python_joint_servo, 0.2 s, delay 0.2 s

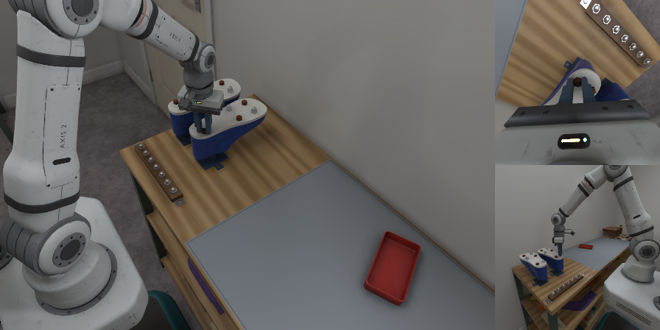R joints -25 22 113 0 45 -18, 491 198 154, 0 0 -100, -67 74 0, 16. Torso joints 441. Base. Camera 148 -484 810, 40 55 -73, 82 -57 2
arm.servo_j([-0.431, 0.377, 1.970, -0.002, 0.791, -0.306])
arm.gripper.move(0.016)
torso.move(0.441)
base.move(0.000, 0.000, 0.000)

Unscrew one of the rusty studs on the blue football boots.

arm.servo_j([-0.432, 0.374, 1.971, 0.001, 0.794, -1.196])
arm.gripper.move(0.000)
